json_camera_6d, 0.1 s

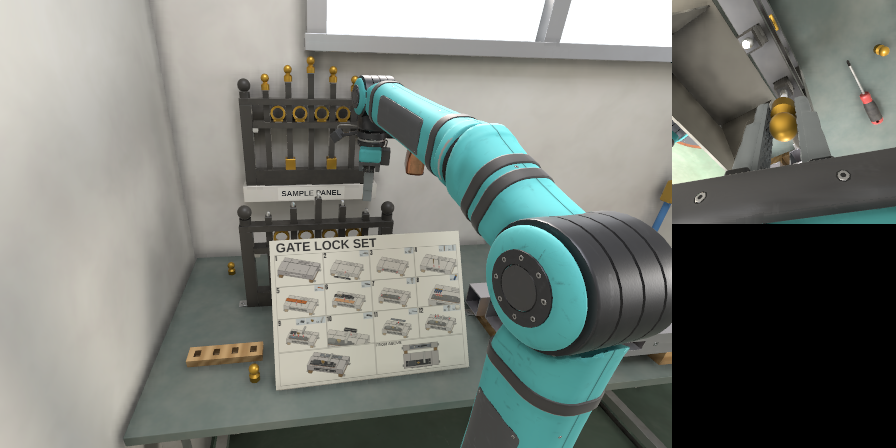R 76 -74 839, -3 90 44, 12 -44 89, 21. Base. Camera 615, 3 -90 -44
{"arm": {"position": [0.076, -0.074, 0.839], "rotation": [-0.992, -0.081, 0.092, 0.118, -0.436, 0.892], "gripper": 0.021}, "base": [0.000, 0.000, 0.000]}

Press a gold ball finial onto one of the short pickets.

{"arm": {"position": [0.076, -0.055, 0.849], "rotation": [-0.992, -0.082, 0.092, 0.118, -0.437, 0.892], "gripper": 0.000}, "base": [0.000, 0.000, 0.000]}
